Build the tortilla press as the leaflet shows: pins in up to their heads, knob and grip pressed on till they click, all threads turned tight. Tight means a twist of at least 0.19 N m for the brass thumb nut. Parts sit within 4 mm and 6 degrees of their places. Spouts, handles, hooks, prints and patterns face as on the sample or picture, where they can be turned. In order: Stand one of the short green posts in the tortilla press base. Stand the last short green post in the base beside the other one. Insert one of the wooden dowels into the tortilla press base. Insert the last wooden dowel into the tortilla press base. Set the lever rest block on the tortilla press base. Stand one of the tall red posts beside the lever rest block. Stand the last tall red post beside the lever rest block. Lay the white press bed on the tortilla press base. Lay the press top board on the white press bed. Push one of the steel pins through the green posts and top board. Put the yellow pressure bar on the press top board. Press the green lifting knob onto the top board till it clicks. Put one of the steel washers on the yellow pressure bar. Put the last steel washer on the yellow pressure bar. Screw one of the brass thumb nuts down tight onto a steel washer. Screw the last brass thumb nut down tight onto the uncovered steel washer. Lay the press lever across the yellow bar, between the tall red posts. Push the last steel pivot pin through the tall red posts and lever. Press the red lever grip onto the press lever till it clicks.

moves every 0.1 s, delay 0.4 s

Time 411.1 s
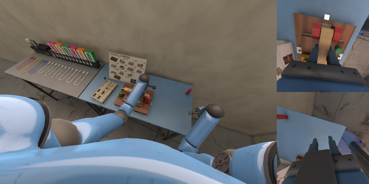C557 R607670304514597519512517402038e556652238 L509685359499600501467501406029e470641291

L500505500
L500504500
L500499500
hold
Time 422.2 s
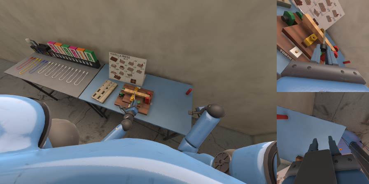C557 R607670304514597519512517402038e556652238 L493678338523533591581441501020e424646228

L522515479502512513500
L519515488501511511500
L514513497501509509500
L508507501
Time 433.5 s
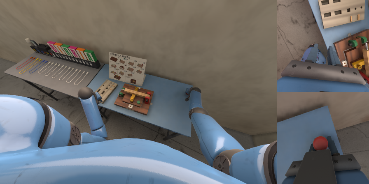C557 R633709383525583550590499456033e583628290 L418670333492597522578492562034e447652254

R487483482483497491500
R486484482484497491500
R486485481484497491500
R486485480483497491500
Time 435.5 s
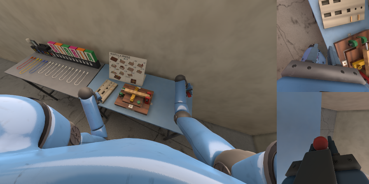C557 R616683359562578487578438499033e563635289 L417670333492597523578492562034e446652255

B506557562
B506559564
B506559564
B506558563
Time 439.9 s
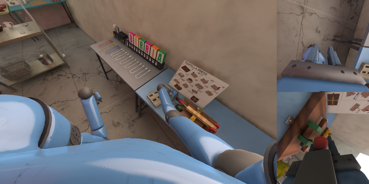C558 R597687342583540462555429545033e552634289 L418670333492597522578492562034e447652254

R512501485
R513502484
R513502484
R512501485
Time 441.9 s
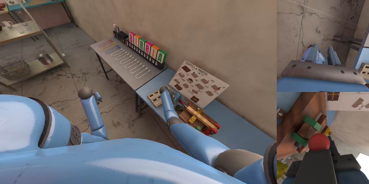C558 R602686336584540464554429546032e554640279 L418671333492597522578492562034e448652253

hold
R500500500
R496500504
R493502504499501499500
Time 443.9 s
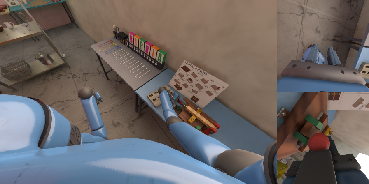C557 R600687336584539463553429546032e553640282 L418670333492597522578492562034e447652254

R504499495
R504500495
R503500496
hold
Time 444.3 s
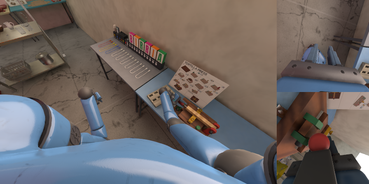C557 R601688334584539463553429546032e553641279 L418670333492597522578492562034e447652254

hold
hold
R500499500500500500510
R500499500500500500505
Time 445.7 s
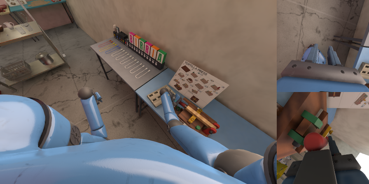C557 R602687333584539463553429546037e554642278 L418670333492597522578492562034e447652254

R483500521
R484500520
R487499514500500501500
R493499506
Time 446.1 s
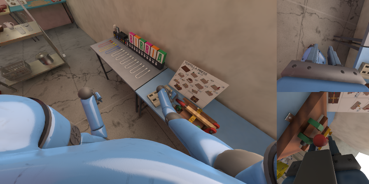C557 R595687341584539463553429546037e551635288 L418670333492597522578492562034e447652254

hold
hold
hold
hold
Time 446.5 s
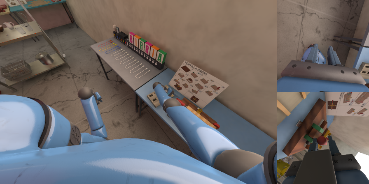C557 R589687349584539463553429546037e546621304 L418670333492597522578492562034e447652254

R500500500500500500463
R501500499
R503501498
R504501496
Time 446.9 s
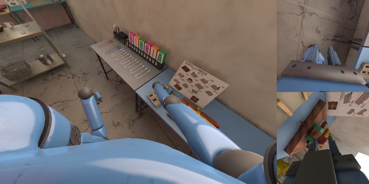C557 R588687349584539463554429546037e546619306 L418670333492597522578492562034e447652255

R505500495
R505500495
R505501495
R505501494
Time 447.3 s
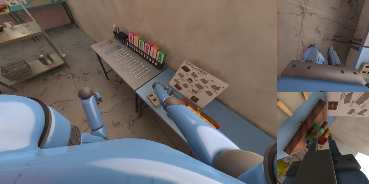C557 R589688349584539463554429546032e547621304 L418670333492597522578492562034e447652254

R506502493
R506502494
R507502493
R507502493
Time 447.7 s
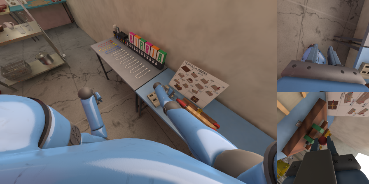C557 R590688348584540463554429546028e548626300 L418670333492597522578492562034e447652254

R506503494
hold
hold
R505502494
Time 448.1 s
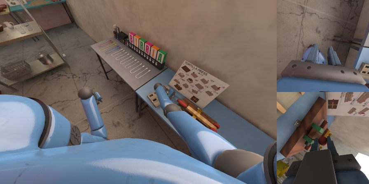C557 R592688346584539464553429546028e549629296 L418670333492597522578492562034e447652254

R507501491
R508501491
R507501491
R507501490
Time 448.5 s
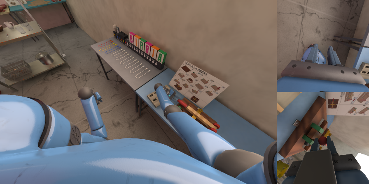C557 R593688346584539464553429546028e549629296 L418670333492597522578492562034e447652254

R508502489
R509502490499502500500
hold
hold
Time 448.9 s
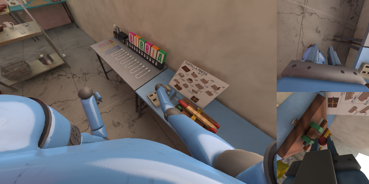C557 R594687344584540464553429546028e550632292 L418670333492597522578492562034e447652254

hold
R504501495
R500500499
R500500499
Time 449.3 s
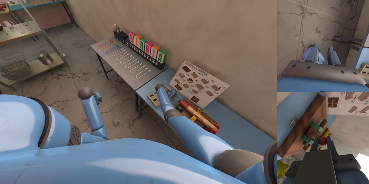C558 R595687343584540464553429546028e551634290 L418671333492597522578492562034e448652253

R501500498
hold
hold
R499499501
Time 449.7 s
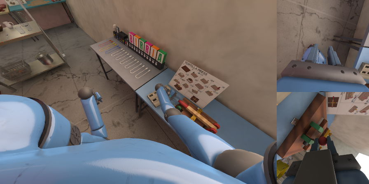C557 R594687344584540463554429546028e550632292 L418670333492597522578492562034e447652254

R498499504
R498499503
hold
hold
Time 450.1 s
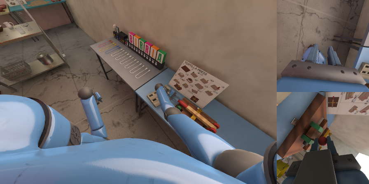C557 R593687344584540463554429546028e550632293 L418670333492597522578492562034e447652254

R496499503
R495499504
R496499504
hold
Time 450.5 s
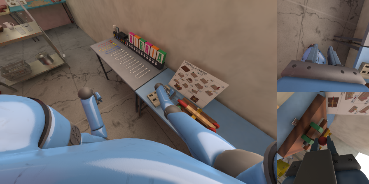C557 R593687346584540462554429546028e549630296 L418670333492597523578492562034e446652255

hold
R499500500
hold
hold
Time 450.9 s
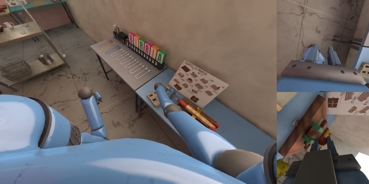C557 R592687346584540462554429546028e549628297 L418670333492597523578492562034e447652255

hold
R500500500
hold
hold
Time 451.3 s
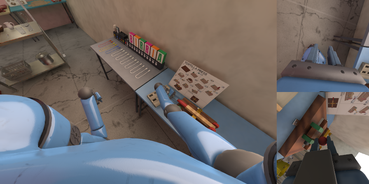C557 R592687346584539462554429546028e549629297 L418670333492597522578492562034e447652255

hold
R500500500500500500516
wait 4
R493497503
R483492508
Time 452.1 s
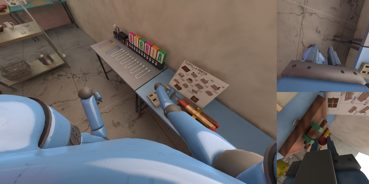C557 R592687346584540462554429546028e549629297 L418670333492597522578492562034e447652254

R476488512
R475488512
R479488510504500501500
R486487507509500502500
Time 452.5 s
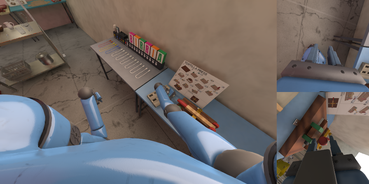C557 R591687347584540462554429546044e548628297 L418670333492597522578492562034e447652254

R492486504512500502516
R497483502514500502500
R498481501516500503500
R499480502517500503500
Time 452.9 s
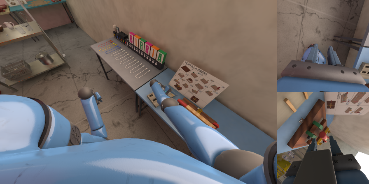C557 R581682352584541463554428544044e544623302 L418670333492597522578492562034e447652254

R499480503516500503500
R498483502512500502500
R499489501507500501500
R500495501503500500500
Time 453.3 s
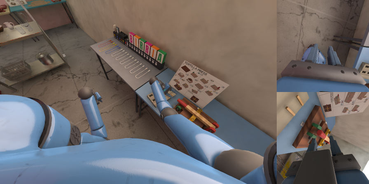C557 R578674353582551474557423528044e544633291 L418670333492597522578492562034e447652255

hold
hold
hold
hold
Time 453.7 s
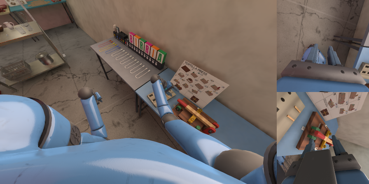C557 R578667354580558484560421513060e545637285 L418670333492597522578492562034e447652254

hold
hold
hold
hold
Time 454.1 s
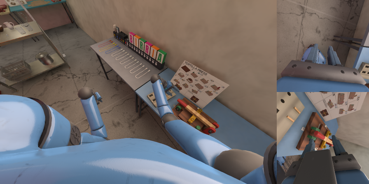C557 R578667354580558484560421513060e545637285 L418670333492597522578492562034e447652254

hold
hold
hold
hold
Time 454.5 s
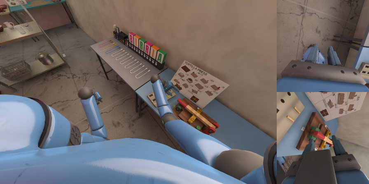C557 R578667354580558484560421513060e545637285 L418670333492597522578492562034e447652254

done
